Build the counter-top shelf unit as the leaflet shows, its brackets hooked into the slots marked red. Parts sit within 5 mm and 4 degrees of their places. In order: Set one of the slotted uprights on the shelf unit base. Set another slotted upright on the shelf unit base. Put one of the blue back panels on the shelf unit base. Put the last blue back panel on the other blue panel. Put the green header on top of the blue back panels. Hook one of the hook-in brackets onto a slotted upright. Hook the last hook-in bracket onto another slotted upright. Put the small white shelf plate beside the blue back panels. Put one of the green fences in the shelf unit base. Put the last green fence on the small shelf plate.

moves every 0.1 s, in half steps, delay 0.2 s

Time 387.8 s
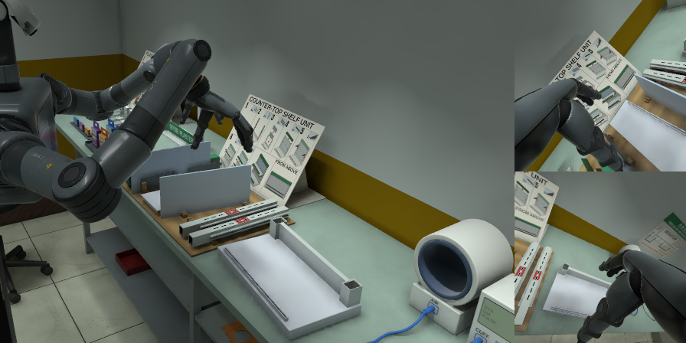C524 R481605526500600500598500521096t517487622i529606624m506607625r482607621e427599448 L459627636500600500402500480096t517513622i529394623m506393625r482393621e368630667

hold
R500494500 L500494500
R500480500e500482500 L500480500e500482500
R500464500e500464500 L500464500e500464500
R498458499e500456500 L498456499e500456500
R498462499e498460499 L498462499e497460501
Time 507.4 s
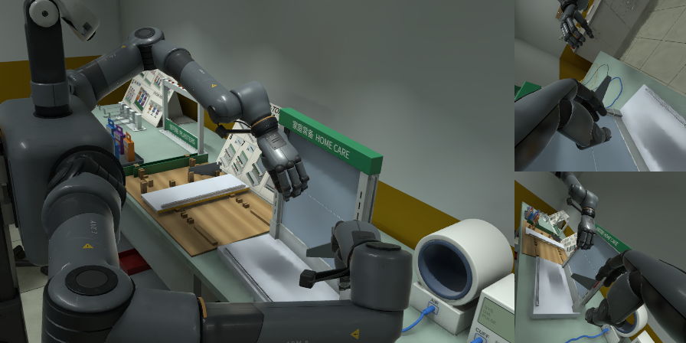C524 R539620427505587550506450586050t517513624i527580625m506580625r484580621e455592360 L515624513528595511454503589021t517472624i525435624m506435625r486435621e424563586

L447522613502498501500e410514542
L448524611e410516535
L448524611502498501500t500498500i500502500m500502500r500502500e412516527
L448526611502496501500t501494499m500501500e414514519
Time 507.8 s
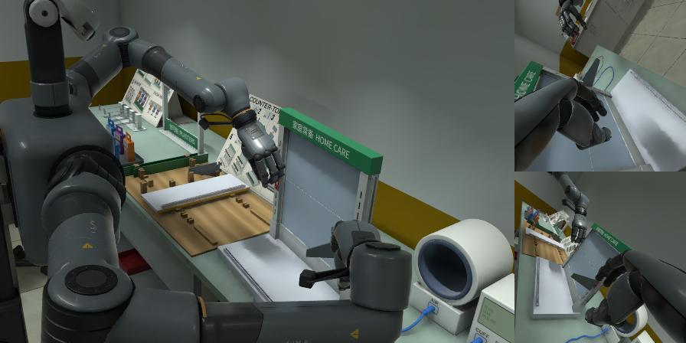C524 R538620427505587549506450587050t517513624i527580625m506580625r484580621e455592360 L504629537529595512453503588021t517472624i525435624m506435625r486435621e404566596

L448528611t500498500m500502500e418514512
L448528611t500494498i500503499e424514506
L448526611502498501500t500502500i500501500e432512501
L449528609e438510498
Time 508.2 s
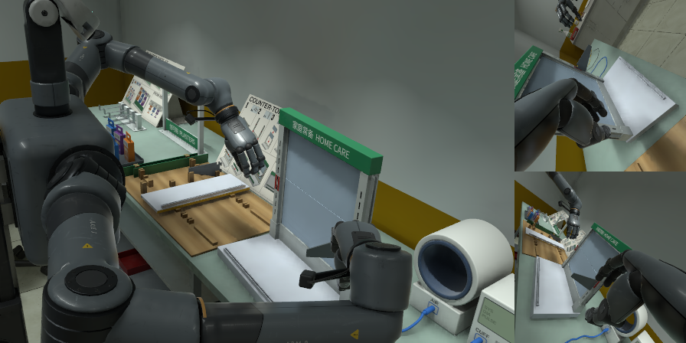C524 R538620427506587549506450587050t517513624i527580625m506580625r484580621e455592360 L493634561529595513451503587014t517468623i525437624m506437625r486437621e386569599

L451528610502498501500t500503501i500499501e446508496
L451530610502496501500e456508495
L452532609e468504495
L450532608e474508496
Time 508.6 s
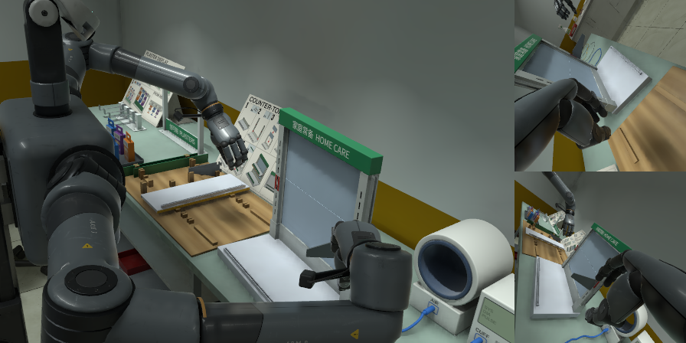C524 R538620427506587549506450587050t517513624i527580625m506580625r484580621e455592360 L481641589529595514449503586016t517469623i525437625m506437624r486437621e374571599

L450532608502498501500e482510499
L452536609502496501500
L453536607
L453538607502498501500
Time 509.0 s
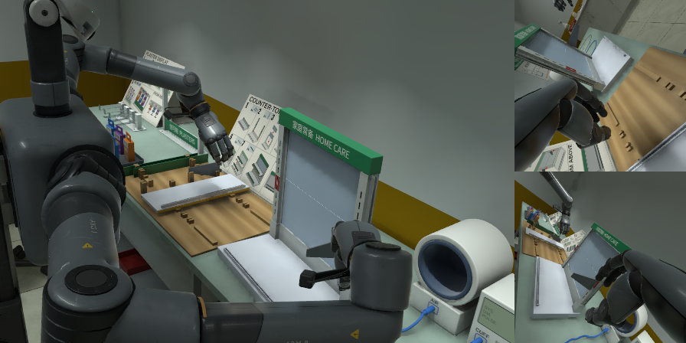C524 R538620427506587549506450587050t517513624i527580625m506580625r484580621e455592360 L471649613529595515448502585016t517469624i525437625m506437624r486437621e370573598

L454540605503496499500
L455544604503496499500
L456546602503496499500e532528512
L460544590503496499500e535530511
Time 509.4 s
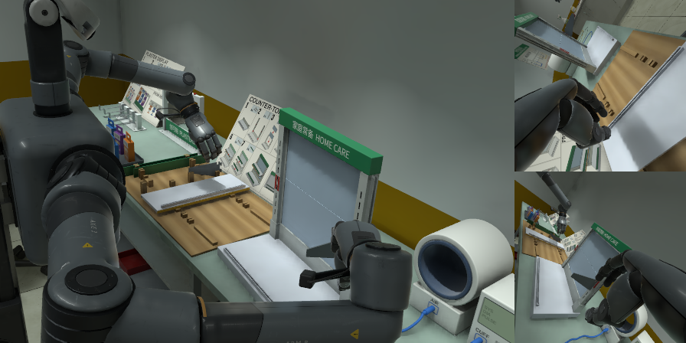C524 R538620427506587549506450587050t517513624i527580625m506580625r484580621e455592360 L463657633529594516446502584016t517469624i525437625m506437624r486437621e372579600

L470538575503496499500e533530508
L478528552e525528505
L485518533502498501500e514524504
L491510515e505516503
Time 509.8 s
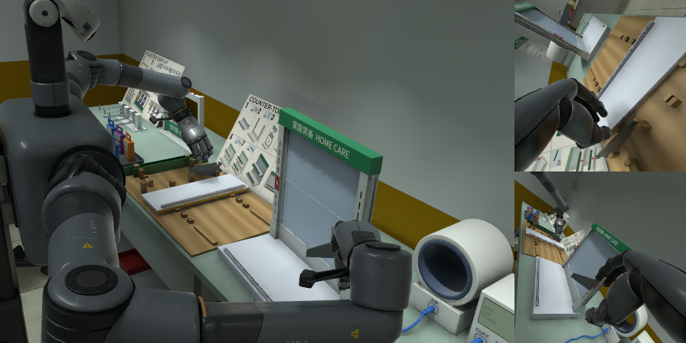C524 R539620427506587549506450587050t517513624i527580625m506580625r484580621e455592360 L456665650530594518445502583016t517469624i525437625m506437624r486437621e380585602

L497502505
hold
hold
L502506501
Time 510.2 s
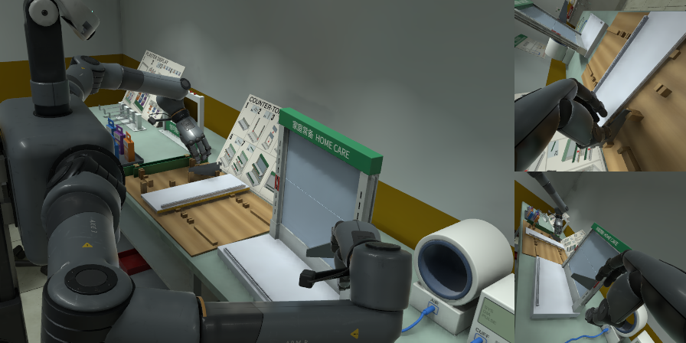C524 R538620427506587549506450587050t517513624i527580625m506580625r484580621e455592360 L455666652529594518444501583016t517469624i525437625m506437624r486437621e380587602

L505514503
L508524502e507522500
L510530503503498499500
L510536506
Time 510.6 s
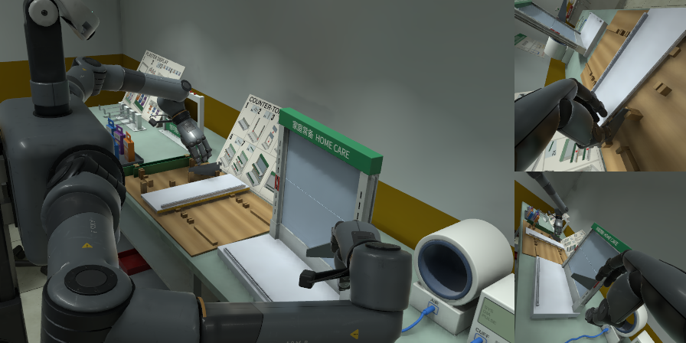C524 R539620427506587549506450587050t517513624i527580625m506580625r484580621e455592360 L456670652529594519444501583016t517469624i525437625m506437624r486437621e382590602

L511536509t500497500i500504500m500503500r500503500e519534500
L510530506t500495500i499506500m500505500r500505500
L506522506i499506500m500505500r500505500
L503510502500500500500t500496500i499507500m500505500r500505500
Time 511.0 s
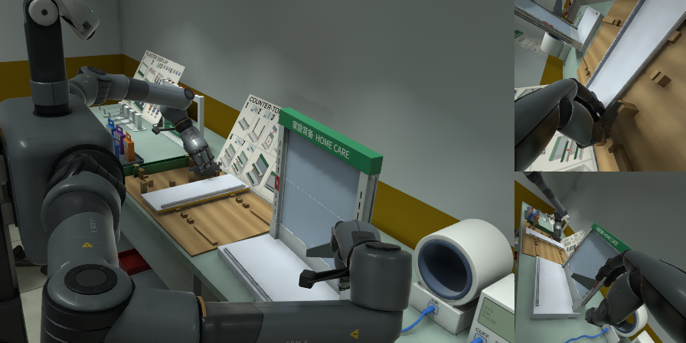C524 R539620427506587549506450587050t517513624i527580625m506580625r484580621e455592360 L458677654529594519443501582011t517467624i525440625m506440625r486439621e385596602

Lt500496500i500503500m500505500r500505500
Lt500496500i500501499m500505500r500505500
Lt500496500m500500499r500505500
Lt500496500m500499499r500501500
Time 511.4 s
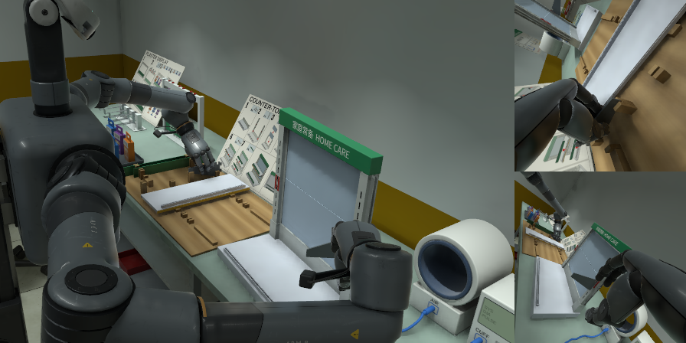C524 R539620427506587549506450587050t517513624i527580625m506580625r484580621e455592360 L459678654529594519444501583002t517462624i524444625m506445625r487445621e387597602

Lt500494498i499506499m500504499r500502499
Lt502482492i499514495m500509497r500505498
Lt504471485i498520491m500512495r501507497
Lt505468483i498521490m500512494
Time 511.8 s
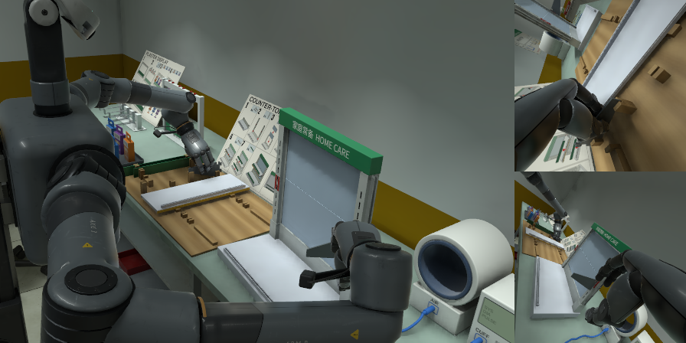C524 R539620427506587549506450587050t517513624i527580625m506580625r484580621e455592360 L459678654529594519444501583000t517459623i524446625m506446625r487446621e387597602

Lt505468483
L498498503
L498492503
L498482503
L498468503
L497456501
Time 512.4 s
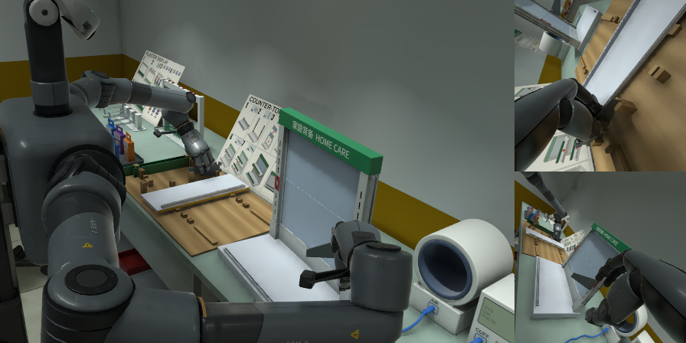C524 R539620427505587549506450587050t517513624i527580625m506580625r484580621e455592360 L459676654529594519444501583000t517459623i524446625m506446625r487446621e386597602

L498446499
L500440500
L502436501
L500438500
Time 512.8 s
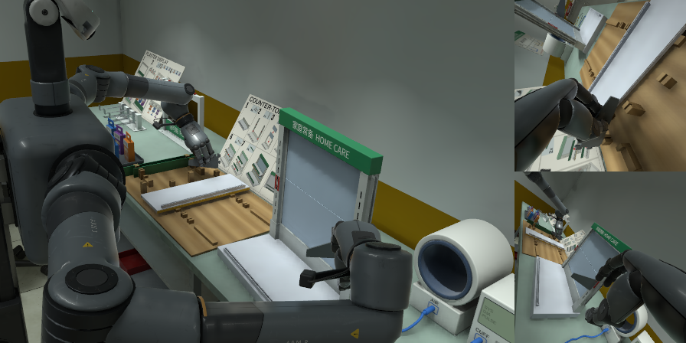C524 R538620427505587549506450587050t517513624i527580625m506580625r484580621e455592360 L458667654529594519443500582000t517459623i524446625m506447624r487447621e382591602

L501448498
L501464498
L500482500
hold
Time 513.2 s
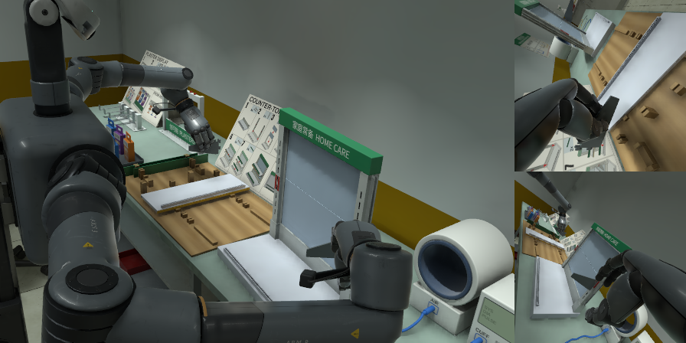C524 R538620427505587549506450587050t517513624i527580625m506580625r484580621e455592360 L458654654529594520443500582000t517459623i524446625m506447624r487447621e379587602

hold
L500498500
R498492499 L500490500e504486500
R498478499e502482501 L500478500e504472500
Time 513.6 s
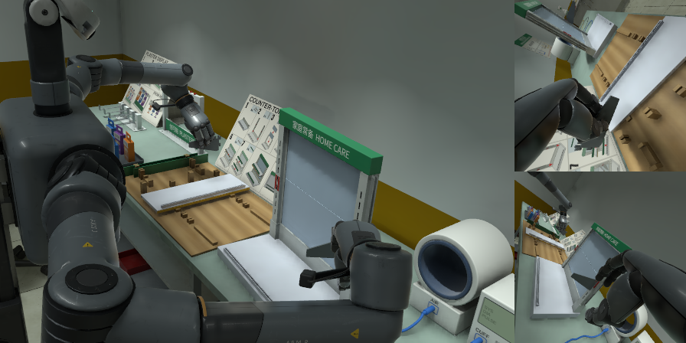C524 R539620427505587549506450587050t517513624i527580625m506580625r484580621e455592360 L459654654529594519443500582000t517459623i524446625m506447624r487447621e379587602

R500466500e502466501 L500464500e502464501
R500454500e502456501 L498454499e498456499
R498446499e502456501 L498446499e497454498
R498456499e502464501 L498456499e497460498
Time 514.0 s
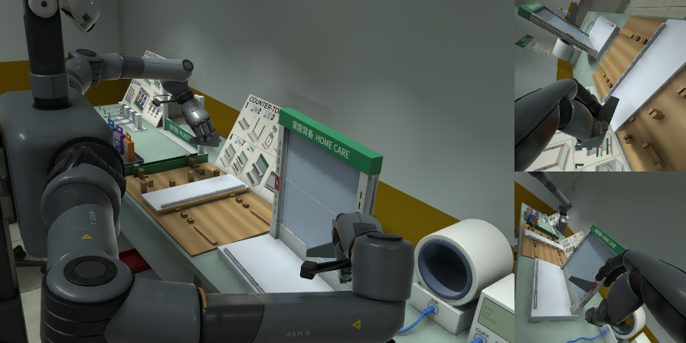C524 R539612427505587549506450587050t517513624i527580625m506580625r484580621e455586360 L459647654529594519444500583000t517459623i524446625m506447624r487447621e380579602

R500466500e502468501 L501464498e500466500
R500466500e502466501 L503466499e502468501
R500464500e502462501 L502464501e500464500
R500460500e502458501 L498460499e501460503
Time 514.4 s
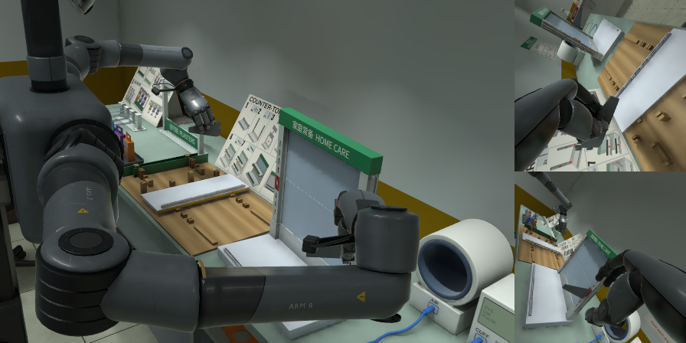C524 R538604427506587549506450587050t517513624i527580625m506580625r484580621e455578360 L459638654529594519443500582000t517459623i524446625m506447624r487447621e380571602

R498460499e502458501 L498458499e500458500
R498462499e500462500 L498460499e498460499
R500462500e502464501 L500462500e500462500
R500466500e502460501 L500466500e502462501
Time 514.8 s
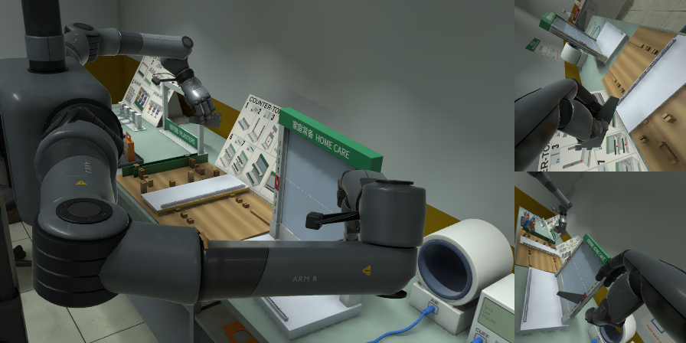C524 R538594427506587549506450587050t517513624i527580625m506580625r484580621e455569360 L459629654529594519443500582000t517459623i524446625m506447624r487447621e379562602

R500478500e500464500 L500476500e503470502
R500490500 Lt506469483i498521489m500510495e503484502
hold
hold
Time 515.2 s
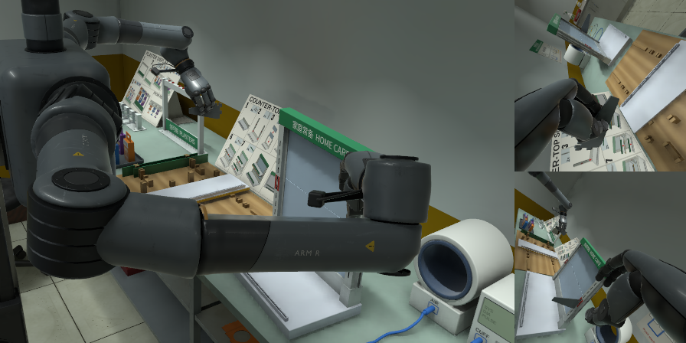C524 R538590427505587549506450587050t517513624i527580625m506580625r484580621e455562360 L459624654529594519444501583000t517459623i524446625m506447624r487447621e380555602

hold
hold
L504500486
L509504468500502500500
L516508445
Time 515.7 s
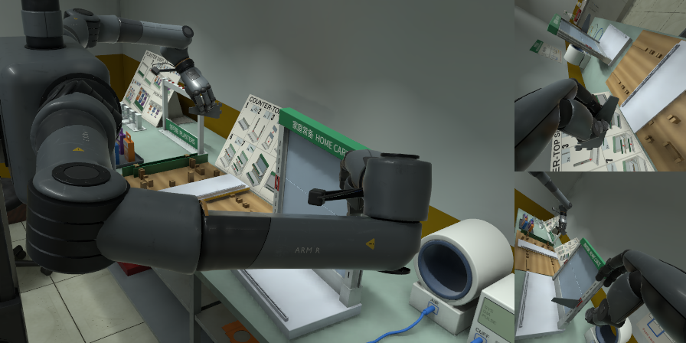C524 R539589427505587549506450587050t517513624i527580625m506580625r484580621e455562360 L459624654529594519443500582000t517459623i524446625m506447624r487448621e379555602

L526510425500504500500
R499500497 L531514404498504499500
L533516389498504499500
L531516384501506498500
